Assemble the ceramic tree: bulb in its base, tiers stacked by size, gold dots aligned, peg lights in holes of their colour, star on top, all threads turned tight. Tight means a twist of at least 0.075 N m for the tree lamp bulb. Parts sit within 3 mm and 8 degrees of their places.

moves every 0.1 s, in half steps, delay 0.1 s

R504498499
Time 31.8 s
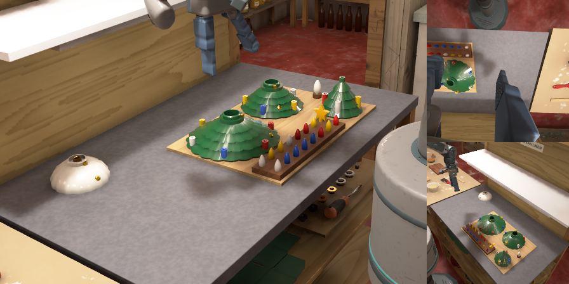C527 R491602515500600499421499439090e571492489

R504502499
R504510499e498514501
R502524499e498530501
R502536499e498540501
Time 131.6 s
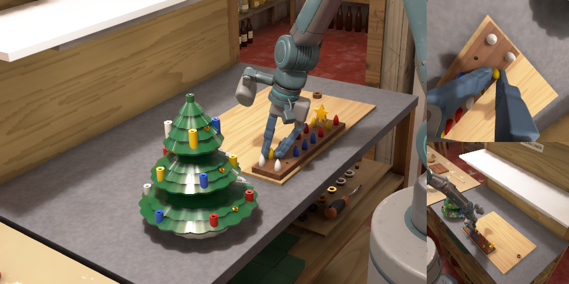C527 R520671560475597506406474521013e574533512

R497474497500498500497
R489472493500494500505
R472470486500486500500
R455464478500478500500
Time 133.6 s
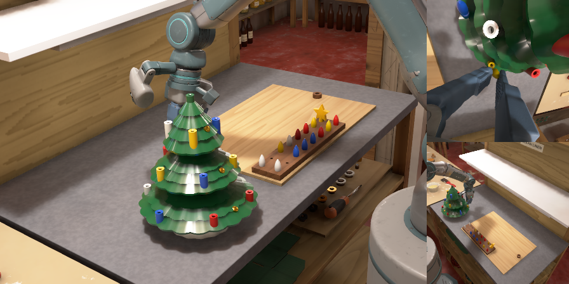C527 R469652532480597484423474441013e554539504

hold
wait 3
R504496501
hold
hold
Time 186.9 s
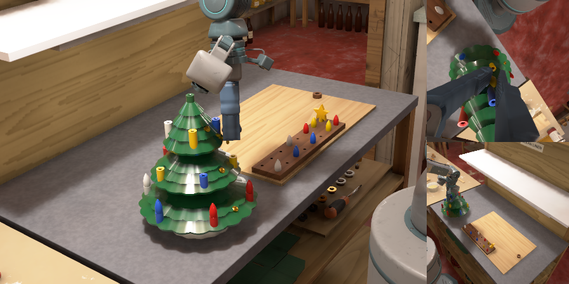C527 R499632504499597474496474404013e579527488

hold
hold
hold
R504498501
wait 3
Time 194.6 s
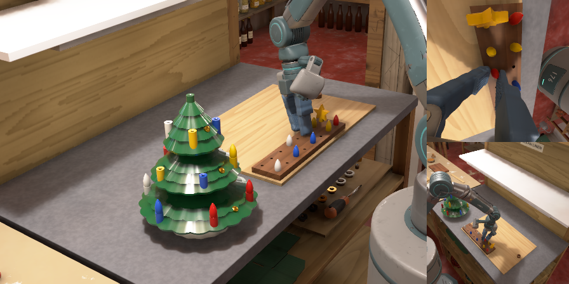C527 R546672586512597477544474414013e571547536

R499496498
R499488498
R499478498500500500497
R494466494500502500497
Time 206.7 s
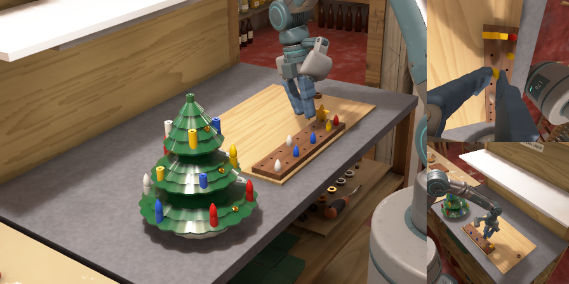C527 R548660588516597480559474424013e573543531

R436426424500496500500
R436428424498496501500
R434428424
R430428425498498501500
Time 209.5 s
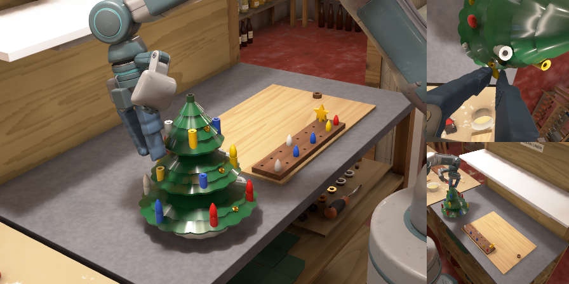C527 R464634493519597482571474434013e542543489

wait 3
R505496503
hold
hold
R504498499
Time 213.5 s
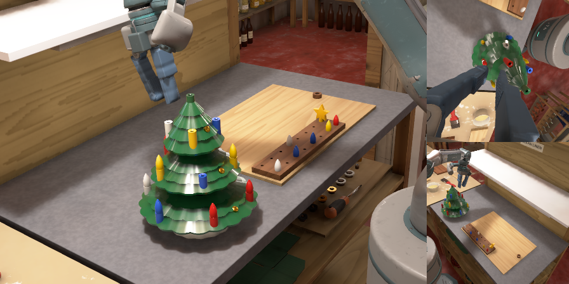C527 R475618522520597484576474440021e552539499

R606548557502494499500
R605554549
R605560547500496500500
R603564547499496498500
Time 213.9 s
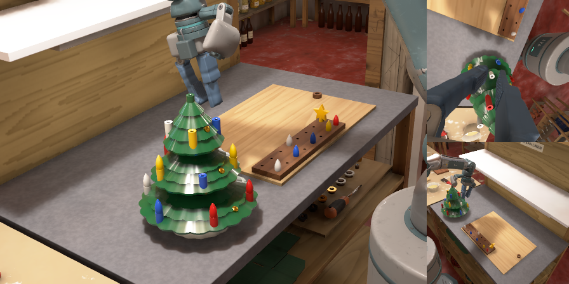C527 R494627533520597485578475442021e561534500

R600566546501496497500
R598568547502496499500
R594570546502494499500
R590572547502494499500
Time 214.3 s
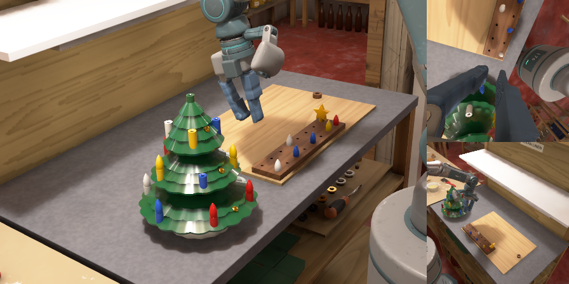C527 R518644545521597485579474445020e569533505

R581570544
R571564539502496499500
R553550528
R534536516
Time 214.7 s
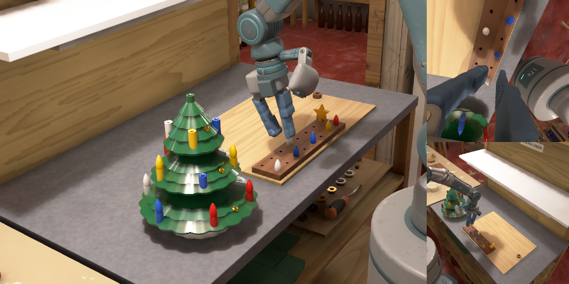C527 R535660554521597485581474448021e570534512

R518518509
R507506502
hold
hold
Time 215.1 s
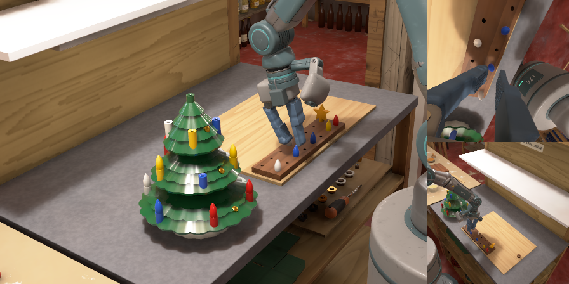C527 R538663556521597486581474448020e570535513

hold
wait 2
R499498498
hold
hold
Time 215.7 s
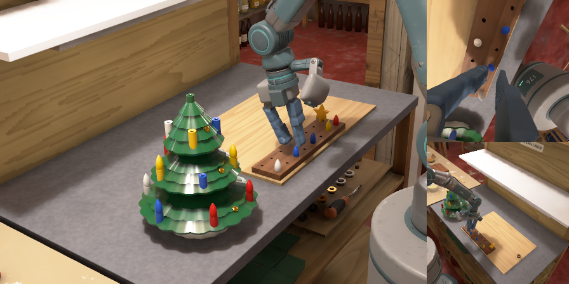C527 R538663556522597486581474447020e570535513

hold
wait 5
R501506497
R501514497
R503524497
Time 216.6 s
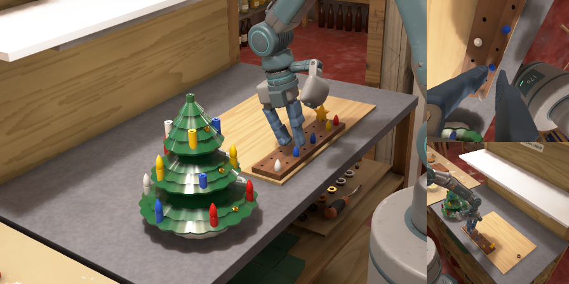C527 R538665556522597486581474447020e570535514

R503528497
R501526497
R498520501500498500500
R498510501
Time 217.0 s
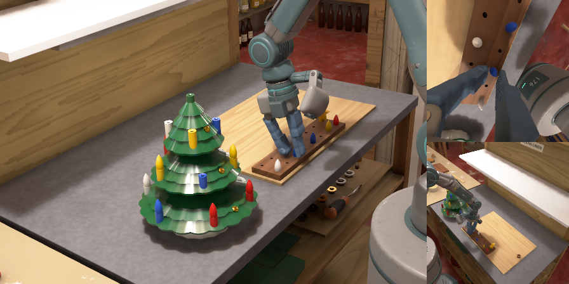C527 R538671556522597486581474448020e566538517

R500502500500500500489
R500498500
hold
hold
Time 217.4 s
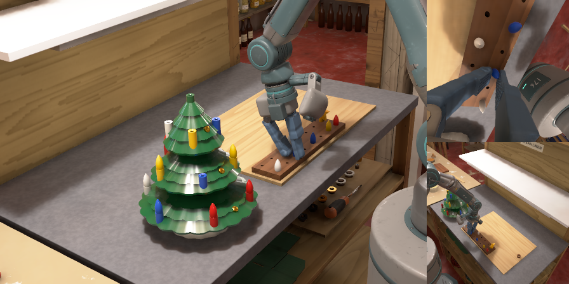C527 R538672556522597486581474448013e566538518

R501496497
R501488497500500500497
R501478497500500500497
R500470492500498500497
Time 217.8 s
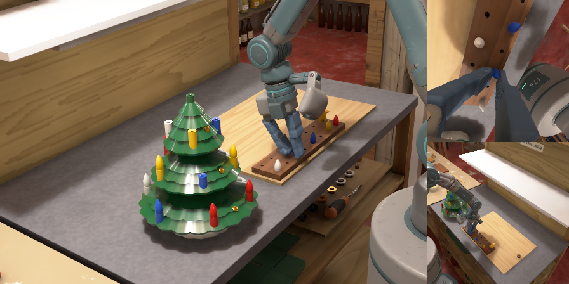C527 R538670556522597486581474448013e567537516

R497466484501494502505
R491458465500486500500
R483448447498480501500
R477436427498472501500
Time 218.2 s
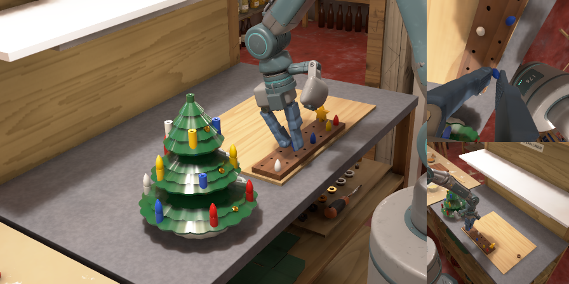C527 R535661549523597489586475456013e571533508

R473428414498468501500
R469426407498464501500
R464430404498462501500
R459436404496462501500
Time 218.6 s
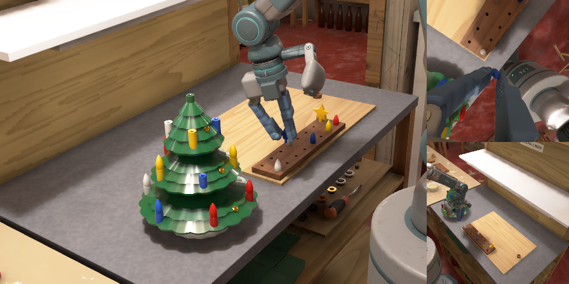C527 R529647532524597494594475477013e577528496

R455440403496462501500
R449444403497462499500
R444448400497462499500
R438454402498460501500
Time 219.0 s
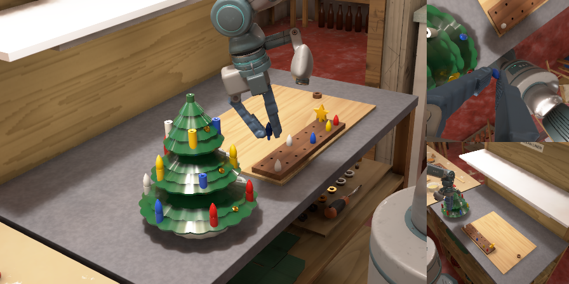C527 R517633508526597502596474509013e581526484

R435460405498460501500
R428472418498464501500
R421486435498468501500
R420506460498474501500
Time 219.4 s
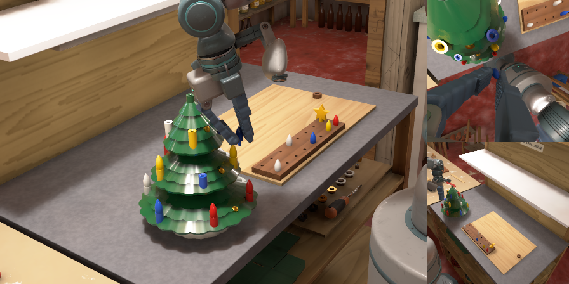C527 R501627490524597509590474535013e573528480

R426522479500482500500
R447532491500490500500
R469532495501494502500
R489520497499496503500
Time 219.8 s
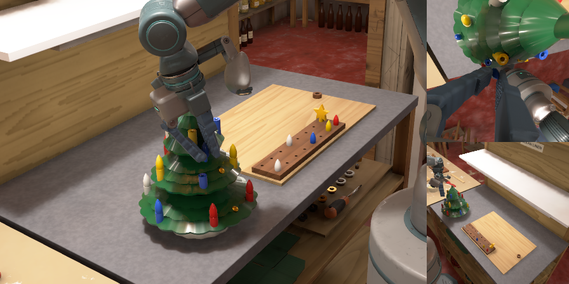C527 R489632487524596512586473543013e562532479

hold
R503500501
hold
hold
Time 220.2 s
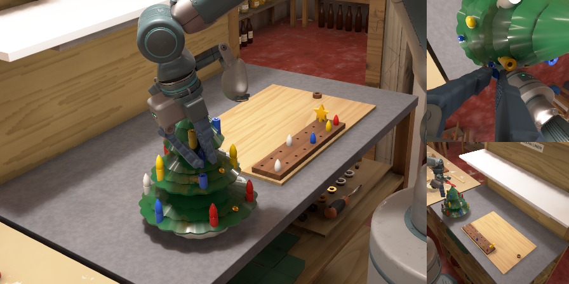C527 R488634487523597511586474545013e560533479

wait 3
R504496501
hold
hold
R504498499
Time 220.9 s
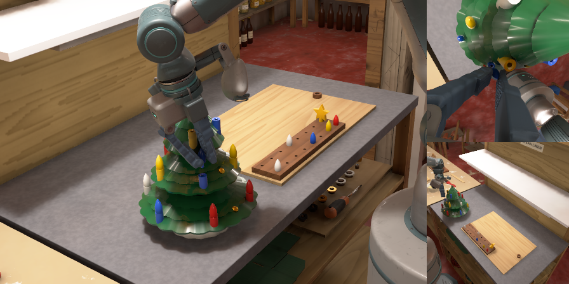C527 R488634487523597511586474545013e560533479

hold
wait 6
R502506499
R500514500
R500520500
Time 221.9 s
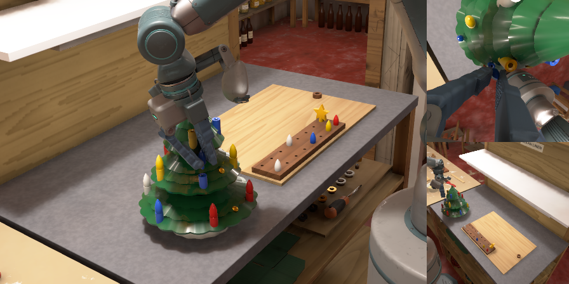C527 R488636487523597511586474545013e560533479

R502518499
R502516499
R502514499
hold
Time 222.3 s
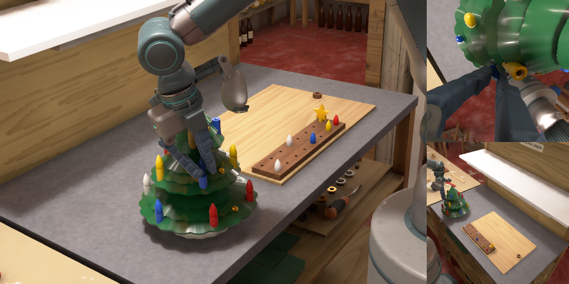C527 R488640487523597511586474545012e558534479

hold
hold
R504498499501500502510
R502498499500500500508
hold
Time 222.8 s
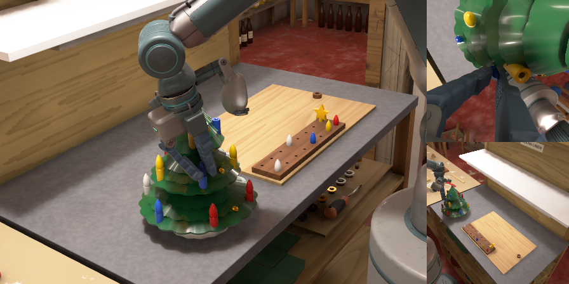C527 R488641487523597512586474545013e557534479

hold
R504492499
R506484500
R506466500
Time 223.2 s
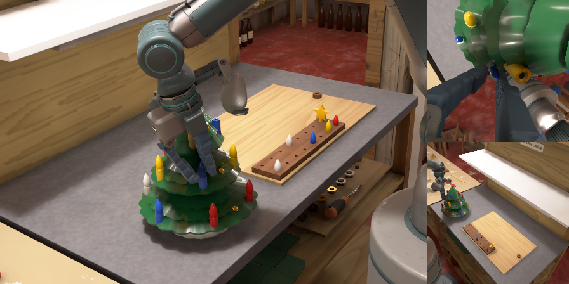C527 R487640487523597511586474545021e557534479

R504448501
R508430504501502502500
R518416509501504502500
R533420517498508501500
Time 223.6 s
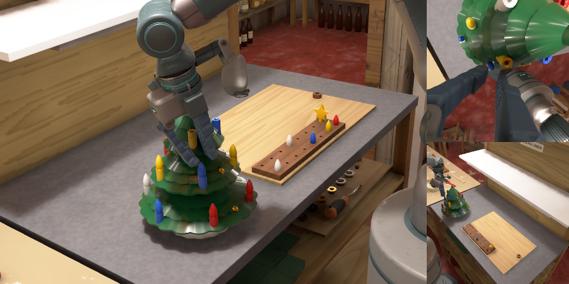C527 R489628488522597511586475544021e565531480

R548442527498512501500
R566472542497518503500
R579496557497524503500
R580516574498526501500
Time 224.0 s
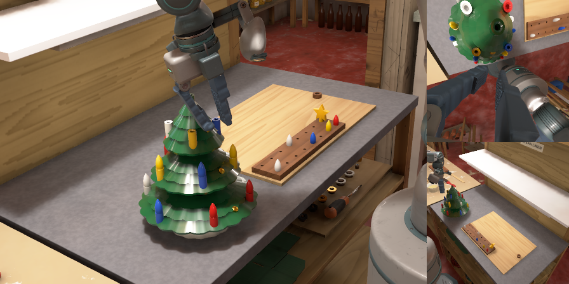C527 R500618495521597507591478534021e579527482

R569532585498528501500
R557542593500528500500
R547548596502526499500
R541552598503526497500
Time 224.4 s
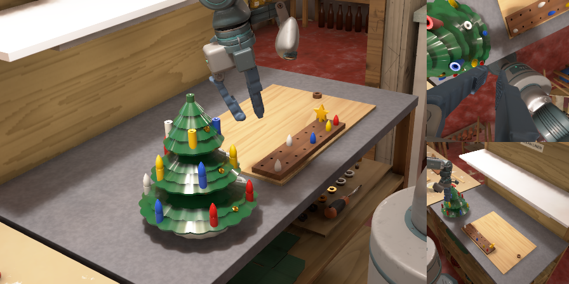C527 R514625514521598500597479515021e583526486

R539554599503526497500
R539556597504524499500
R539556597504524499500
R539556597503524497500
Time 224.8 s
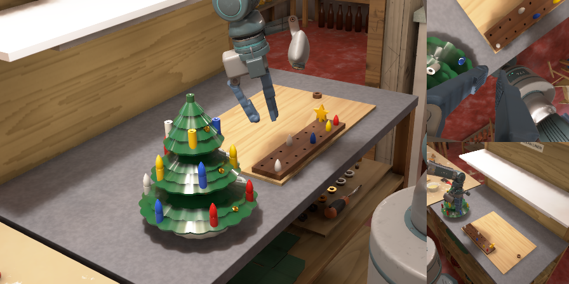C527 R522638536522597497597477496021e577528495

R537558597503524497500
R537558597503524497500
R538558595503524497500
R534556590504522499500
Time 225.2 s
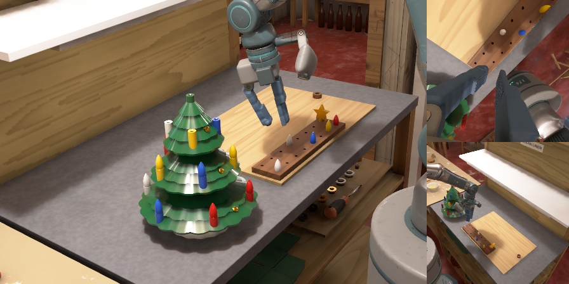C527 R530651557524597493594475478021e570534510

R531552578504520499500
R524544562501516497500
R516532543501510497500
R510520526
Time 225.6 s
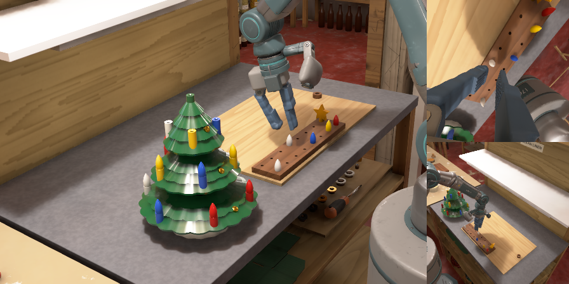C527 R536661573524596489590474464021e567540522

R505508509503502501500
R501502502
R499500498502500499500
hold
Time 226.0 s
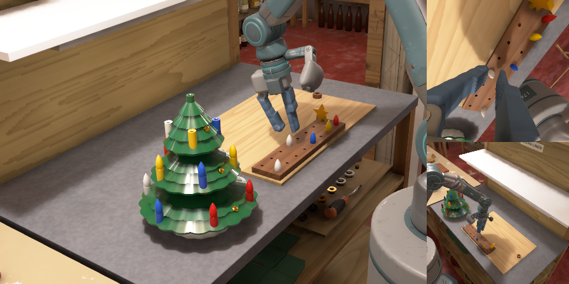C527 R537663575523597490589474463021e567540523

hold
hold
hold
hold
R499498498
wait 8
R505504496
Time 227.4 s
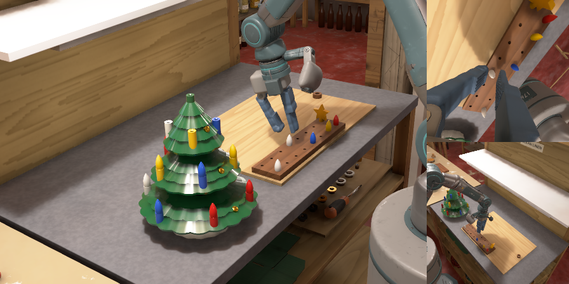C527 R537664575524597490589474463021e567540523

R507512496
R507522496
R507528496
R503528497
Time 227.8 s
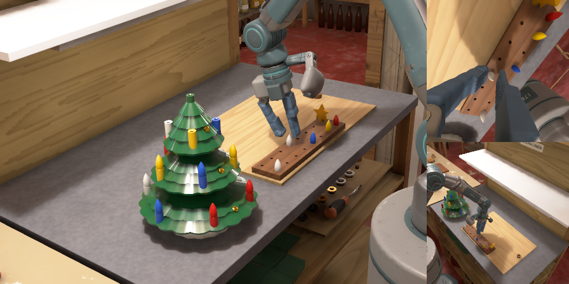C527 R538668574524597490589474463021e566541524

R500520500
R498510501
R499502498500500500489
hold
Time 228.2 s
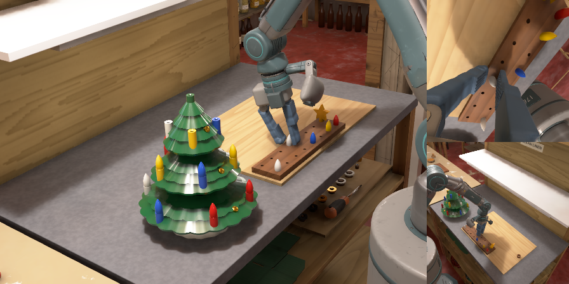C527 R538672574524597490589474463021e564543526

hold
hold
R502496499
R502488499500500500497
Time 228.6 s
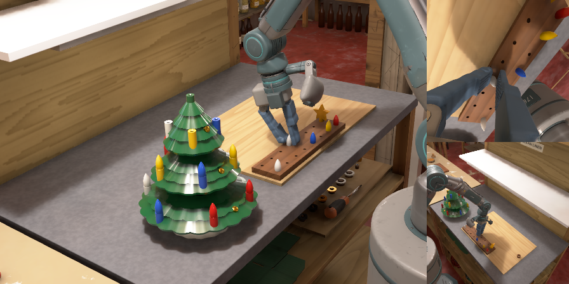C527 R538672574524597490589474463013e564543526

R499476498500500500497
R493462492500500500497
R486450481500500500506
R470436465
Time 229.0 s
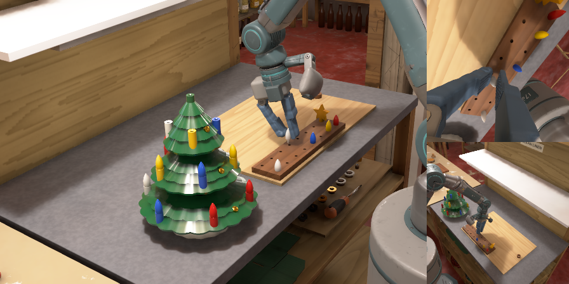C527 R537666573524597490589474463013e566541524

R455426451
R443422438500500500500
R437420434
R436420430
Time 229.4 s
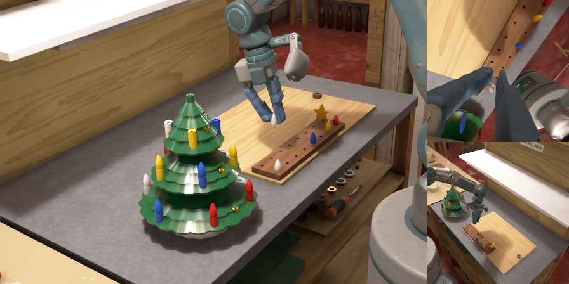C527 R524648560524597491589474463013e567535510

R434424429
R430428425
R427436422
R424450419
